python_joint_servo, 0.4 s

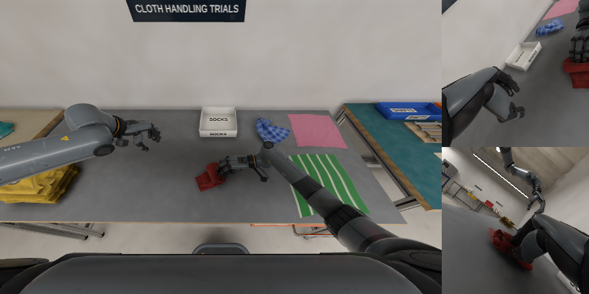R joints 20 29 -33 80 120 -68 -95, 459 -3 826, -8 70 -71, -7 70 71, 3, tips 16 34 124, 24 52 126, 6 54 126, -13 49 121. L joints 8 97 -23 134 67 -40 29, 493 275 1010, 1 0 -100, -89 45 -1, 36, tips 17 -21 123, 26 -73 125, 6 -73 125, -15 -73 121. Torso joints 708. Base. Head 0 52. Camera 125 0 1456, 62 0 -79, 0 -100 0
right.servo_j([0.350, 0.514, -0.570, 1.392, 2.099, -1.179, -1.651])
right.gripper.move(0.003)
right.move_thumb(0.016, 0.034, 0.124)
right.move_index(0.024, 0.052, 0.126)
right.move_middle(0.006, 0.054, 0.126)
right.move_ring(-0.013, 0.049, 0.121)
left.servo_j([0.147, 1.696, -0.406, 2.338, 1.164, -0.690, 0.500])
left.gripper.move(0.036)
left.move_thumb(0.017, -0.021, 0.123)
left.move_index(0.026, -0.073, 0.125)
left.move_middle(0.006, -0.073, 0.125)
left.move_ring(-0.015, -0.073, 0.121)
torso.move(0.708)
base.move(0.000, 0.000, 0.000)
head.move(-0.002, 0.908)

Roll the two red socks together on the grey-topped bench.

right.servo_j([0.371, 0.543, -0.568, 1.365, 2.120, -1.212, -1.659])
right.gripper.move(0.000)
right.move_thumb(0.022, 0.073, 0.105)
right.move_index(0.022, 0.026, 0.112)
right.move_middle(0.006, 0.041, 0.118)
right.move_ring(-0.012, 0.048, 0.121)
left.servo_j([0.152, 1.692, -0.407, 2.337, 1.165, -0.696, 0.499])
left.move_ring(-0.015, -0.074, 0.121)
head.move(0.000, 0.908)
